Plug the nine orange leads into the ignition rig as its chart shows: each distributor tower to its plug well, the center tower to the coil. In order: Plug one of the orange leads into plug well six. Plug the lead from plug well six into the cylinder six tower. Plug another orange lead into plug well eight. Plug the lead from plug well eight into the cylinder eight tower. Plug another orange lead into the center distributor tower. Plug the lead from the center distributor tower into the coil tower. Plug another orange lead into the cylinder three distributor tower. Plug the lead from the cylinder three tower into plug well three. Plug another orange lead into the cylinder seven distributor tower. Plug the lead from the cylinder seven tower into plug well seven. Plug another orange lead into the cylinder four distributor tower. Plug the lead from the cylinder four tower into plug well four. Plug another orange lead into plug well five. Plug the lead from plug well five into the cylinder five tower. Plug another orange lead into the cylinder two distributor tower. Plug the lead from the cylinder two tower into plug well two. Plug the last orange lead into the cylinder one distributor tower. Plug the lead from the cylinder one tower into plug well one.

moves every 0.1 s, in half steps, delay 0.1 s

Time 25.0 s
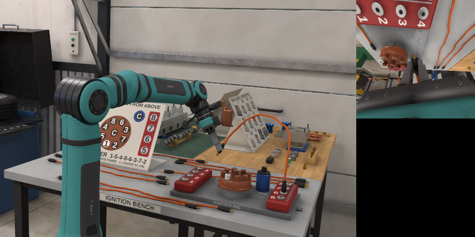C511 R545599620555582487506511599013

R566492407521436444500
R563510422523444451500
R558524438522454461500
R544530457519468471500
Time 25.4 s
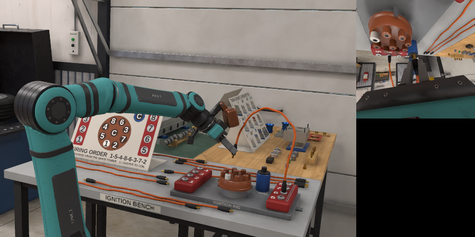C511 R556598607575563517475503597013

R533528472514478481500
R520518484
R510510491
hold
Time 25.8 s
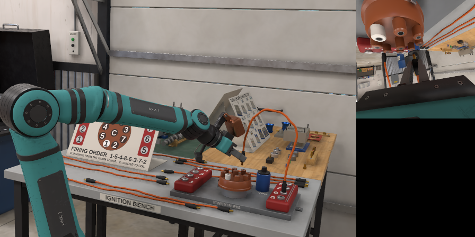C511 R561602603579554530464500593013

R500500496501500498500
R499498497
hold
hold
